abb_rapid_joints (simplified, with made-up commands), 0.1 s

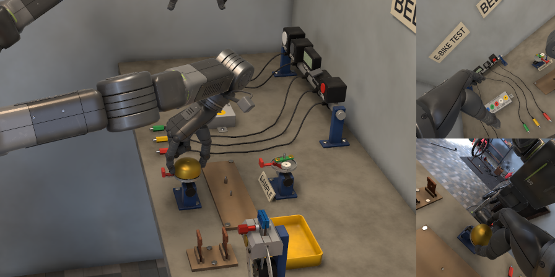R joints 109 1 -113 51 -48 113 31, 499 -51 88, -1 -1 -100, -96 -29 1, 34, tips 17 13 124, 15 80 126, 6 45 63, -10 43 56, -22 41 51. L joints 117 44 -69 89 77 -98 42, 556 239 338, 0 0 -100, -100 0 0, 96, tips 15 12 123, 21 -106 124, 4 -106 125, -13 -107 122, -28 -104 102. Torso joints 199. Base. Camera 339 -1277 884, 14 85 -51, 99 -15 2
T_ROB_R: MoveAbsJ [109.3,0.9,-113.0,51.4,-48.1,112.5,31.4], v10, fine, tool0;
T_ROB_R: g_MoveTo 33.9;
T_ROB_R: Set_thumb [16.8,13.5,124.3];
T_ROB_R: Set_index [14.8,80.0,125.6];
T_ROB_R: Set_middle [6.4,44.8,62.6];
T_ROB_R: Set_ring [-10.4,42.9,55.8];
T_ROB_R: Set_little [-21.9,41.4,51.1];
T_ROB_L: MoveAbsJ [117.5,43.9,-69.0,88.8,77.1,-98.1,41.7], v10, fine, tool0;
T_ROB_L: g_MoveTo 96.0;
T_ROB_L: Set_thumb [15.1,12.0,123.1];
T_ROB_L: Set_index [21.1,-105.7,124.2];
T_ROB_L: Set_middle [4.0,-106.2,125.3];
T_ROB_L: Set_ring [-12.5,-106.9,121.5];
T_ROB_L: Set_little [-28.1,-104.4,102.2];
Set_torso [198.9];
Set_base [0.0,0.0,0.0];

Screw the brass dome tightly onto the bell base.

T_ROB_R: MoveAbsJ [109.3,0.9,-113.1,51.3,-48.1,112.5,31.3], v10, fine, tool0;
T_ROB_R: g_MoveTo 19.9;
T_ROB_R: Set_thumb [16.9,14.5,124.3];
T_ROB_R: Set_index [15.5,77.9,125.5];
T_ROB_R: Set_middle [6.4,44.8,62.5];
T_ROB_R: Set_ring [-10.2,42.4,55.9];
T_ROB_R: Set_little [-21.3,40.6,51.2];
T_ROB_L: MoveAbsJ [117.5,43.8,-69.1,88.8,77.1,-98.1,41.7], v20, fine, tool0;
Set_base [0.0,-0.1,0.0];
